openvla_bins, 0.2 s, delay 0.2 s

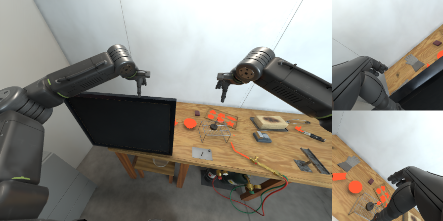R 249 -80 510, 0 69 72, 11 -72 69, 81, tips 13 -11 103, 18 88 105, 3 90 105, -10 90 102, -23 85 87. L -117 -104 541, 0 69 73, -11 72 -68, 81, tips 13 10 103, 18 -87 105, 4 -89 105, -11 -90 102, -23 -87 86. Base. Head 9 41. Camera 1605, 0 -75 -66

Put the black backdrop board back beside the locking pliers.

128 128 128 128 128 128 255 128 128 128 128 128 128 128 128 128 128 128 128 128 128 128 128 128 128 128 128 128 255 128 128 128 128 128 128 128 128 128 128 128 128 128 128 128 127 174 127 128 128
